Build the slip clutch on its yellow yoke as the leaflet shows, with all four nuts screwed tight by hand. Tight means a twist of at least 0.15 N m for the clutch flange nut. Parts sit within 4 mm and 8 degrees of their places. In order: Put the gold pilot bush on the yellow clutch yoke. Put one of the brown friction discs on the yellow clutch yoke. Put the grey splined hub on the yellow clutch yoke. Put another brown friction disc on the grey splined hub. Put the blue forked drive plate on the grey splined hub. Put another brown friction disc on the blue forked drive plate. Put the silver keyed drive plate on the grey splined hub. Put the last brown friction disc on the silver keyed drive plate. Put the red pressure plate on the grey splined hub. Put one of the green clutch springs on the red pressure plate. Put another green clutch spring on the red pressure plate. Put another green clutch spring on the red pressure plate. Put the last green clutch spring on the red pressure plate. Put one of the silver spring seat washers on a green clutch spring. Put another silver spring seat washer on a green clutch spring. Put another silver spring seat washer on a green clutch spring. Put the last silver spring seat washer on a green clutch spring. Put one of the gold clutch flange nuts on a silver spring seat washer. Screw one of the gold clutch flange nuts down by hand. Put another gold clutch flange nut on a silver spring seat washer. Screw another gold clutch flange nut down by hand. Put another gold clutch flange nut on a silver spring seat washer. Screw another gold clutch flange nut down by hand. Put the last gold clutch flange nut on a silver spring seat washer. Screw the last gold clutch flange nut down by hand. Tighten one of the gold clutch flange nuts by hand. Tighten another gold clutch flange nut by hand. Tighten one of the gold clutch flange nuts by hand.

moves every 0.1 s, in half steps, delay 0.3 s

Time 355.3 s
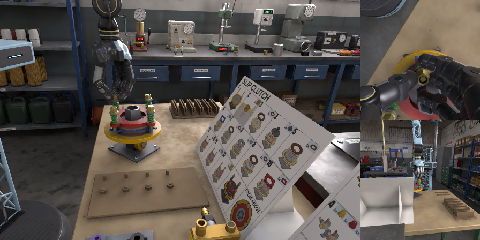C524 R446568453501600500578500562013t500485674i530506674m500522679r470507674e381403442

R499500502498550501500t500512495i500501501m500483495r500501501
R498500501498520501500
R500500500
Rt500511496m500483495r500501500
R500500500500498500500t500508497m500488496r500501500
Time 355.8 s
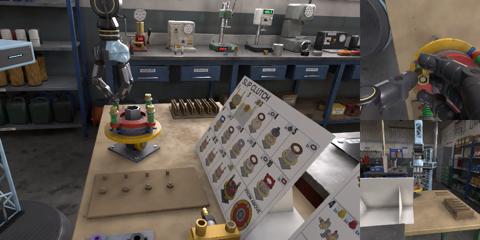C524 R446568454501600500600499500013t500485675i530506675m500522679r470507674e381402450

R500500500500494500500t500503499m500496499r500501500
R500500500500490500500t500500499m500501500r500499500
R500498500501498502500i500501500r500501500
R500498500501506502500t500499500i500502500m500501500
R500498500500502500500t500499500m500501500r500502500
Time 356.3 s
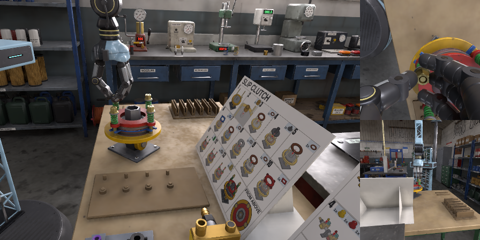C524 R446568454501600499600499500014t500485675i530506675m500522679r470508675e381402450

R500496500500492500500t500497500i500504500m500503500r500504500
R500486500500492500500t500492500i500510501m500506499r500510501
R503474497500496500500t500488500i500516502m500507499r500515502
R516462489500496500500t500489500i500516502m500506499r500515502
R534458475500494500500t500492501i500512502m500503500r500511502
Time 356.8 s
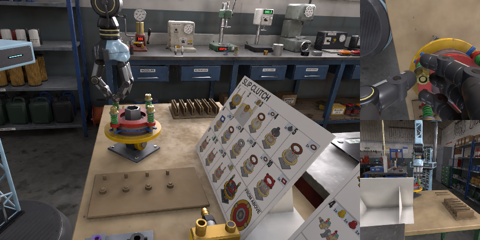C524 R446568454500600500600500502019t500482675i530509675m500525679r470510675e381402450

R564468456500490500500m500500499
R587482442500486500500m500498500r500503501
R603494432500484500500i500502500m500497500
R603502432500482500500
R588512440500484500500r500501500
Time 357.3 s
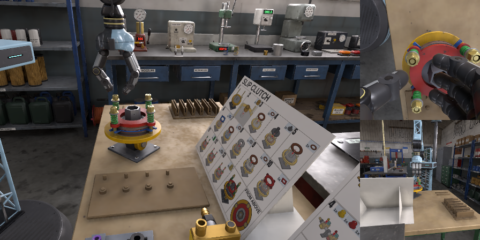C524 R453559449501600499600499508038t500470676i530527678m500531678r470527678e378401447

R570522454500488500500
R541534471499494498500
R519540486
R505534496
R502522499
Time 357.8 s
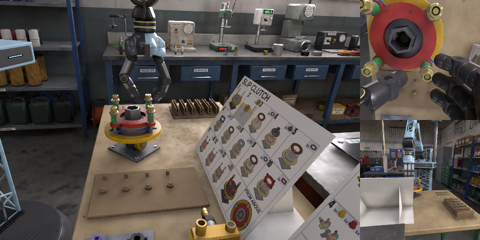C524 R476560433499600500598501522035t500470676i530529678m500529678r470528678e393412437

R500512500
R498504501500498500500
hold
hold
R499500498500494500500t500502500i500499500m500498500r500498500
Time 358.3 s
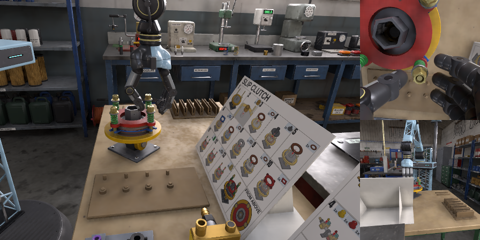C524 R479568431500600500597500523035t500470676i530529678m500528678r470528678e398416436

R499500498500490500500t500506500i500495500m500494500r500495500
R498500499500498500500t500509500i500492500m500491500r500492500
R498500501502508499500t500511500i500489500m500489500r500489500
R498500501t500511500i500488500m500489500r500488500
R498500499500504500500t500505498i500498499m500497499r500497499
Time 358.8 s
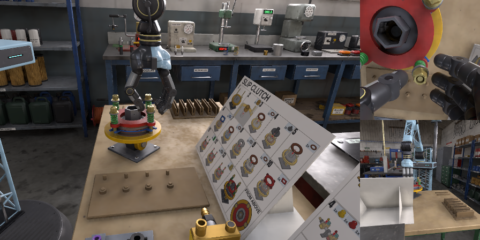C524 R479568431500600500596500527032t500471676i530528678m500527678r470527678e398416435

Rt500510495i500497498m500494497r500497498
R498500499500506500500t500517492i500495497m500489495r500495497
R496500499500532500500t500517492i500494497m500488495r500494497
R496498501500562500500t500518493i500493498m500485495r500493498
R499498502500578500500t500516493i500495499m500483494
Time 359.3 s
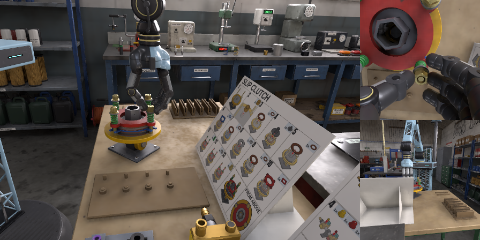C524 R478568431500600500597500523015t500481675i530517677m500520679r470516677e397416435

R499498504500582500500m500481494
R501500502500582500500i500497500r500498500
R501500502499580502500m500480494r500498500
R501500502499580502500t500516493m500480493
R501500504500580500500
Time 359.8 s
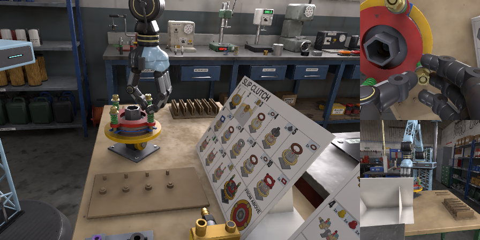C524 R478568432501600500596499472013t500485674i530509674m500522679r470508674e398415442

R501500504500582500500
R501500502501576502500t500515494
R501500502501548502500t500514494i500501500
R498500501500518500500t500513494r500501500
Rt500512495m500481494
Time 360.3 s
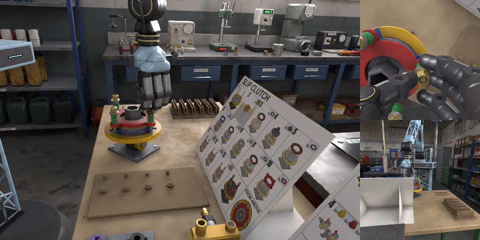C524 R478568432501600500553500415013t500485674i530507674m500522679r470507674e399416452

Rt500511496
Rt500508497m500485496
R498500501500494500500t500503499m500495499
R498500501500490500500t500500499m500500499
R498498501501496502500t500499500i500501500m500501500
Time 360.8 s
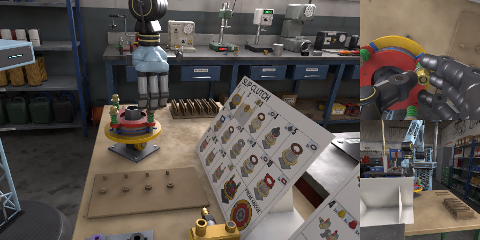C524 R478568433501600500533499406013t500485675i530508674m500522679r470507674e400416455

R500498500501506502500r500501500
R500498500500502500500t500499500i500502500m500500499r500502500
R500496500500492500500t500497499i500504500m500502499r500504500
R499486498502490499500t500492500i500510502m500505499r500510502
R499474498500492500500t500488501i500515503m500508499r500515503
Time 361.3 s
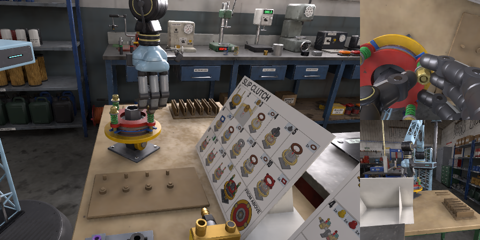C524 R478568433500600500535500406017t500484675i530508674m500524680r470508674e400416455

R491462497500484500500t500488501i500515503m500506500r500516503
R480458498500468500500i500511502m500502500
R462468491500444500500m500499500r500507501
R446482487500426500500i500503501m500497500
R437492485500414500500
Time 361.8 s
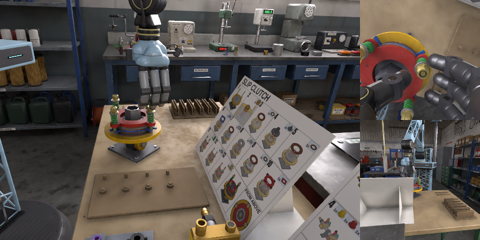C524 R478563433500600500543500410033t500474675i530522677m500531678r470521677e397413454

R435496486500410500500i500501500
R433500485501410502500i500501500
R435504484501412502500
R446512487501424502500
R460522491500440500500
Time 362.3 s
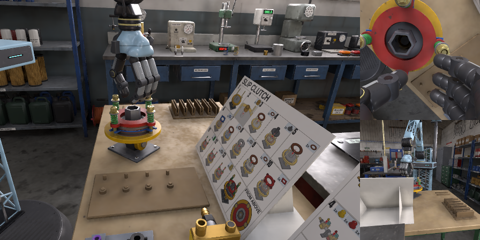C524 R464558430501600500589499455036t500470676i530528678m500529678r470528678e385405445

R478534496500462500500
R489540497501482502500
R498534499
R500522500
R500510500
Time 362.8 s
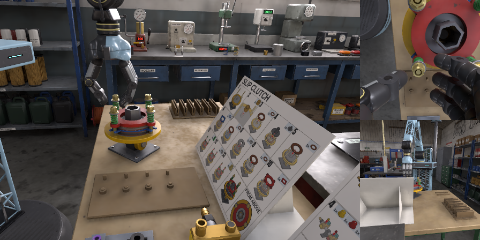C524 R452563427501600500599499514036t500470676i530528678m500529678r470528678e380403437

hold
hold
hold
R500498500499486498500t500501500i500498500m500498500r500499500
R502498499499474498500t500505500i500494500m500494500r500495500
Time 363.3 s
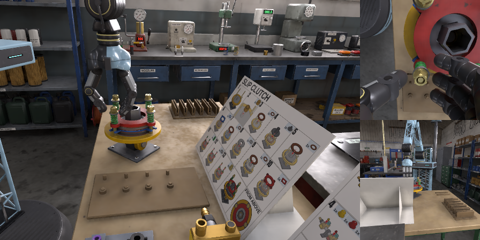C524 R451568427500600500599500516036t500470676i530528678m500529678r470528678e384405436

R499500498500486500500t500508500i500491500m500491500r500492500
R499500496500504500500t500511500i500489500m500489500r500489500
R498500499t500511500i500489500m500489500r500489500
Rt500504500i500494500m500494500r500495500
Ri500496500m500500499r500495500
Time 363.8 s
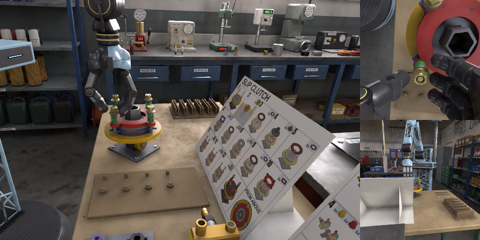C524 R451568427500600500597500526025t500474676i530522678m500522678r470523678e383405435

R498500501501506502500t500506497i500497498m500493497r500498499
R496500501501534502500t500514494i500494497m500489495r500494497
R496500501500566500500t500519492i500491496m500485495r500492496
R497500503500582500500t500518492m500484494
R499500504500584500500i500495498m500482494r500495498
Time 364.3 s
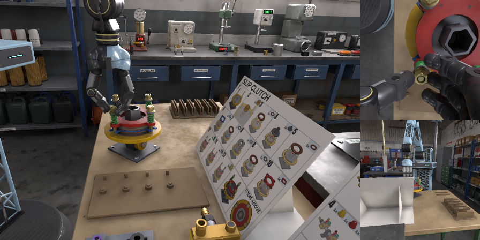C524 R451568427500600500598500520015t500481675i530513677m500520679r470514678e383405435

R501500504500584500500t500516493i500497499m500481493
R501500504500584500500t500515494m500481494r500499500
R501500504500584500500t500514494
R501500504501584502500
R501500504501586502500t500513495i500501501r500500501
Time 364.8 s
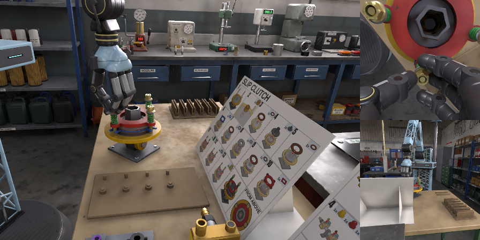C524 R451568427501600500586499449013t500484674i530505674m500521679r470506674e384405443

R503502503500580500500t500512495r500501501
R501500504500550500500t500511496i500502501m500481494
R501500502t500510496m500484495
Rt500509497i500502501m500484495r500502501
R500502500500500500500t500508497
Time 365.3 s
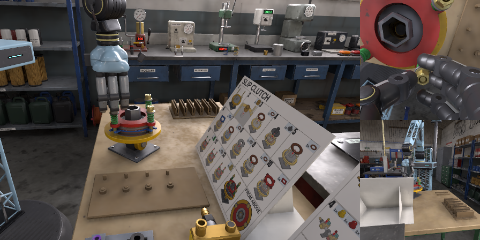C524 R451568428501600500530499405013t500485675i530505675m500522679r470506675e386405453

Rt500507497i500502501m500485495r500502501
Rt500506497
Rt500505498m500489497
R501502502501494502500t500502499i500499500m500496499
R499500502501490502500t500501500i500499500m500501500
R501500502500496500500t500499500i500500499
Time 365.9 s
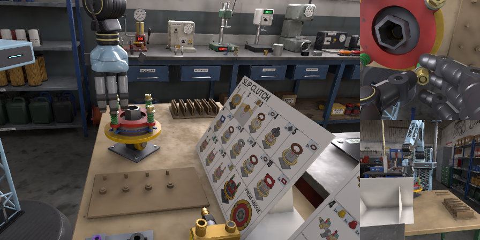C524 R451568428501600500527499404014t500484675i530507676m500522680r470508676e386406454

R500500500502506499500i500501500m500501500r500501500
R500498500502502499500t500498500i500502500r500502500
R499496498500492500500t500497500i500504501m500502500r500504500
R498488499t500493500i500511501m500504499r500510501
R498480501500500500500t500489501i500516502m500506499r500514502
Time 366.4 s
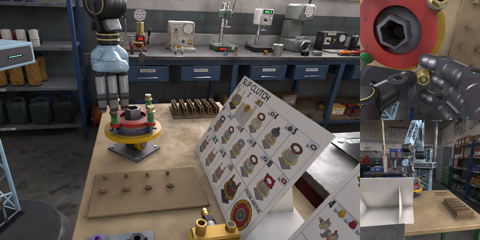C524 R451568428500600500528500404018t500483675i530507675m500525680r470509676e387406454

R500468500500506500500t500487501i500518502m500508499r500516502
R500462500500506500500t500488500i500516501m500508499r500515501
R500464500500506500500i500510501m500504499
R500474500t500495500m500501499
R502486499500502500500m500498499
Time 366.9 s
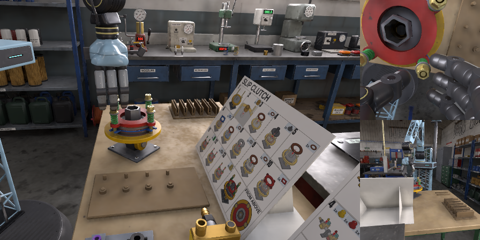C524 R451563428501600500530500405036t500472676i530524678m500531679r470524678e384404454

Ri500501500m500498500
Rm500499500
hold
Ri500501500r500501500
Rt500491503i500513503m500508503r500514503
Rt500474506i500540504m500527505r500543503
Rt500453503i500575490m500546502r500566494
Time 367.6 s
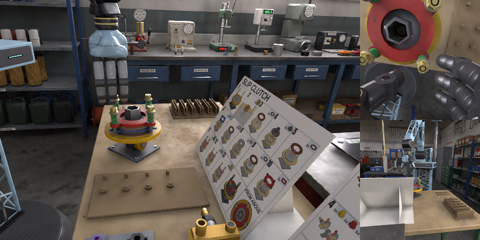C524 R451558428501600500527500404043t500466676i530532678m500532678r470532678e380401455

Rt500450498i500569483m500547498r500574479
Rt500465496i500553476m500534495r500546483
Rr500525486
Rt500489496i500515489r500512491
Rt500494497r500509492
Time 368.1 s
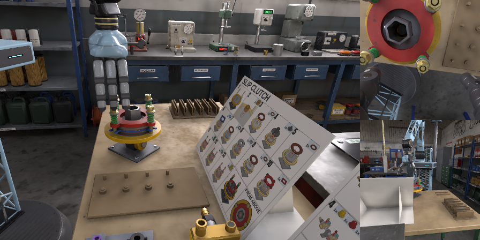C524 R451558428501600500527500404135t500421680i530604671m500580681r470605671e380401455

Rt500498498m500499499
R509500502500490500500t500504499m500495500
R521500502500474500500t500508500m500492500
R539500505500452500500t500510500m500491500
R554500507501434502500t500511500m500490500
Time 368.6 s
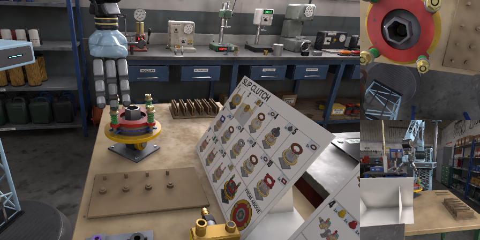C524 R451558428501600500528500404152t500409676i530625656m500589678r470624657e380401455

R567498507500422500500t500509499m500490499
R572500510500416500500t500507499m500489499
R570502510500414500500t500506500m500489500
R566506510502418499500t500506500m500489500
R554514507502432499500t500507500m500489500
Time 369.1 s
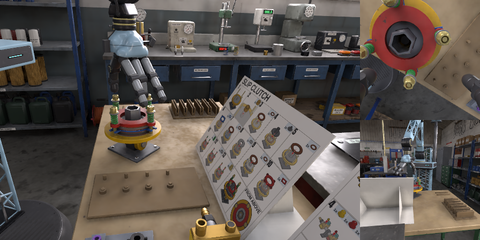C524 R464558430500600500573500432127t500423676i530625657m500573678r470625656e385405451

R539524505501448498500t500508500m500489500
R522534504499468498500t500508499m500488500
R509538502499486498500t500509499m500488500
R502532501t500509500m500488500
R500522500t500509500m500488500
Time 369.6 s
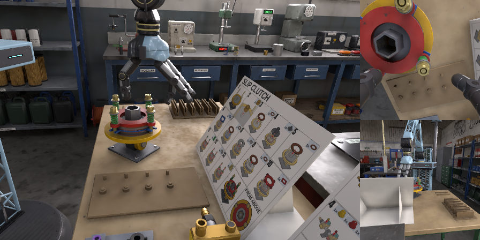C524 R478562432499600500599501487102t500432676i530625657m500557678r470625656e395412444

Rt500509500m500488500
R498504501500500500500t500510500m500488500
Rt500509500m500488500
Rt500510500m500490500
Rt500511500m500495500
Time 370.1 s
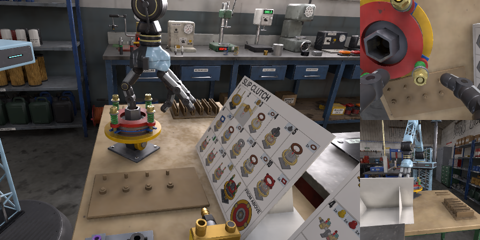C524 R479568432500600500600500490072t500444676i530625657m500539678r470625656e399416443

Rt500512500m500497500
Rt500512500
Rt500512500
Rt500501500m500498500r500500501
Rt500506498i500497502m500488497r500498502
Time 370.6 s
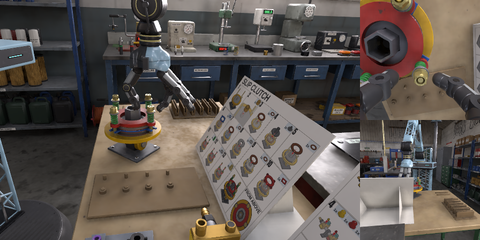C524 R479568432500600500600500490047t500458676i530625657m500529678r470625656e399416443

Rt500502500i500499500m500499500r500500501
R500500500500502500500t500506500m500500501
R501500498500512500500t500508501i500502498m500500502
R501500498502520499500t500510501m500494501
R501498498502516499500t500512500m500490500
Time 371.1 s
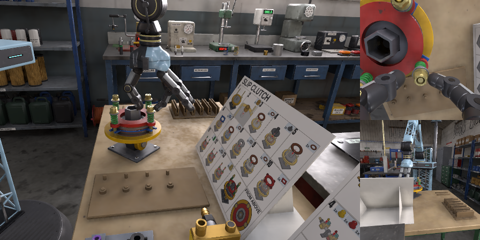C524 R479568432500600500600500490033t500467675i530623658m500523677r470624657e399416443

Rt500512500m500494500
Rt500506500m500494500
Rt500502499m500495498
R502500499t500509496i500497503m500482493r500496503
Rt500516492i500494505m500472486r500493506
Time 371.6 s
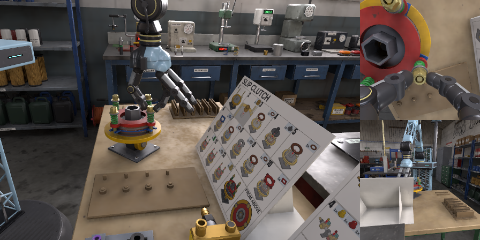C524 R479568431500600501598500480016t500479676i530625656m500518679r470625657e399416443

Rt500517493i500493506r500493506
Rt500518492i500492506m500473487r500492506
Ri500492506m500472487r500492506
Rt500519492i500492506m500471486r500492506
Ri500492505r500492505
R500498500500504500500i500492505r500492505
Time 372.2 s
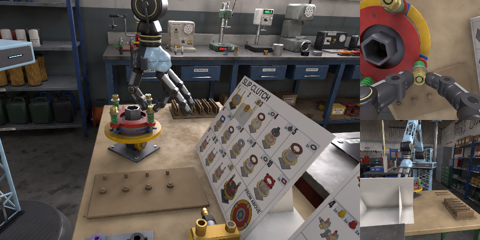C524 R479568431500600501598500480013t500480676i530618662m500516678r470617663e399416443

R500500500500518500500i500492505r500492505
R500500500498532501500i500492505r500492505
R500498500498540501500i500492504r500493504
R500498500500540500500i500491504r500496502
R500500500500534500500
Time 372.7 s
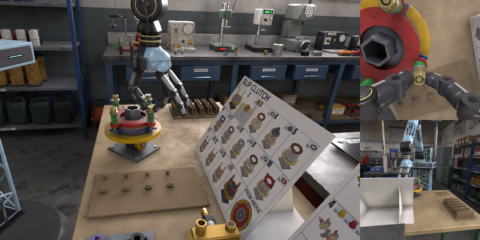C524 R479568431500600501597500475012t500480676i530606670m500516678r470605671e399416444

R500500500500528500500i500496502r500499500
R500498500500526500500
R500498500500524500500r500498501
R500500500500524500500r500497501
R500500500500526500500
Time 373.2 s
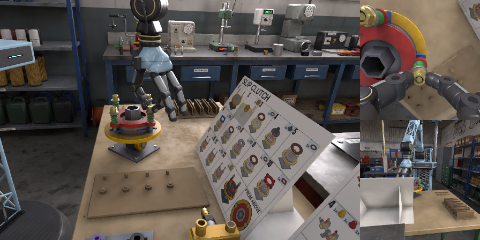C524 R479568431500600500584500446012t500480676i530595675m500516678r470599675e400416448

R500498500500526500500
R500500500500526500500
R500500500500526500500
R500498500501526502500
R500500500501524502500
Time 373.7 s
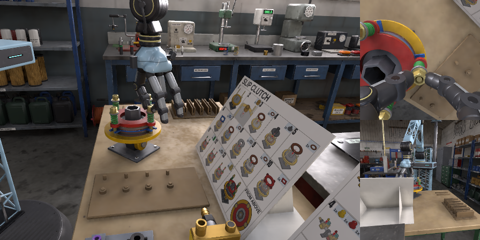C524 R479568431500600500569500428012t500480676i530595676m500516678r470595676e400416451

R500500500500524500500
R499498502500526500500
R501500502500526500500
R500500500500526500500
R500498500500526500500
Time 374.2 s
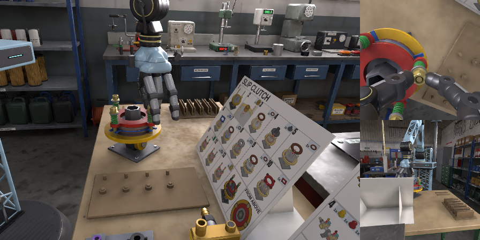C524 R479568431500600500552500414012t500480676i530595676m500516678r470595676e400417454

R500500500500526500500
R501500502500524500500
hold
hold
R500500500500502500500
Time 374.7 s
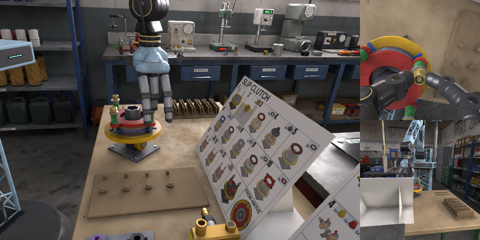C524 R479568431500600500530500405012t500480676i530595676m500516678r470595676e401417457

R500500500500506500500
R500500500500512500500
R500500500501514502500
R500500500501516502500
R500500500500516500500
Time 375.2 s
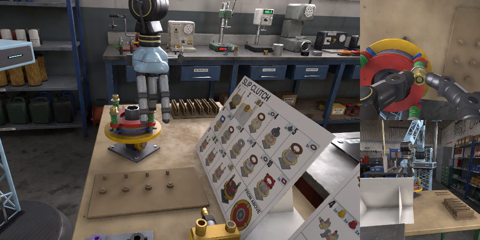C524 R479568431500600500523500403012t500480676i530595676m500516678r470595676e401417458

R498500501500516500500
R500500500500516500500
R501500502500514500500
hold
R500500500500504500500
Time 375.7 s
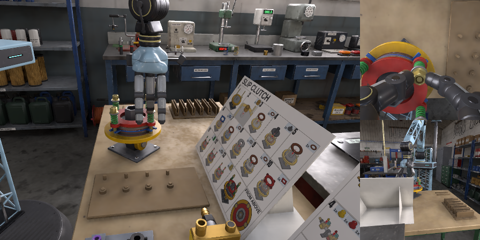C524 R479568431500600500509500400012t500480676i530595676m500516678r470595676e401418460

hold
hold
R500500500500506500500
R501500502500514500500
R501500502500518500500
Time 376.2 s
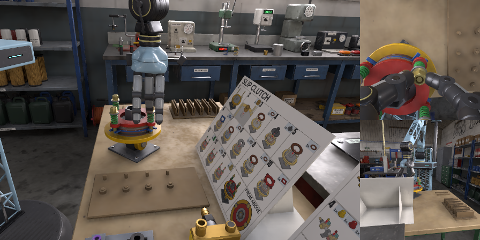C524 R479568431500600500503500400012t500480676i530595676m500516678r470595676e401418461

R501500502501516502500
R501500502501516502500
R501500502502516499500
hold
R501500502500506500500
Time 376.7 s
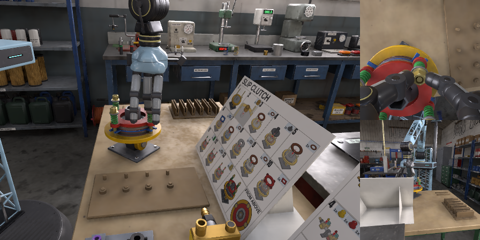C524 R479568431500600500493500400012t500480676i530595676m500516678r470595676e401418463

hold
hold
R500500500500500500500
hold
hold
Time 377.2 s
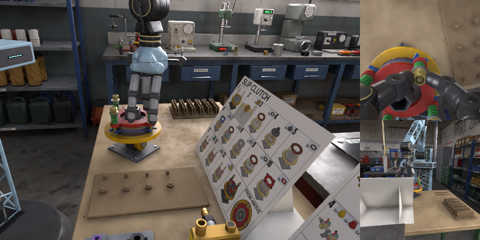C524 R479568431500600500486500401013t500480675i530595676m500516678r470595676e402418464

hold
R500500500500500500500
hold
hold
hold
Rt500517493m500473488r500499500
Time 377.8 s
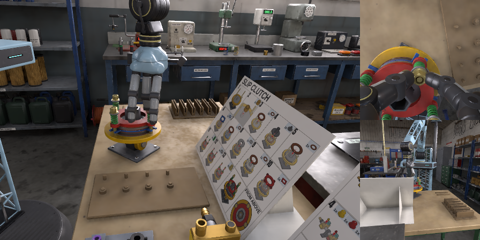C524 R479568431500600499487499401013t500480675i530595676m500516678r470595676e402418464

R500498500502496499500t500508497m500486495
R500498500502492499500t500499500m500499500r500501500
R500498500502500499500m500500499r500501500
R499498502500508500500m500501500
R499498502500502500500t500500499
R498496501500494500500t500499500m500500499
R499486498500492500500t500495500i500504498m500504499r500503498
